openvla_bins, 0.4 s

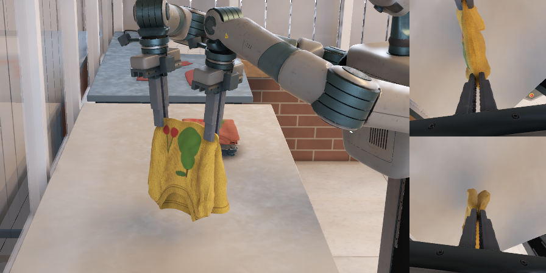R -104 -38 1640, 7 96 29, 60 -27 75, 6. L 16 -4 1557, -10 91 40, 61 -26 75, 7. Base. Camera 792, 2 -94 -35

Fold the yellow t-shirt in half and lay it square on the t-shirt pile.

129 140 98 128 89 115 0 140 133 116 129 89 114 0 128 128 128
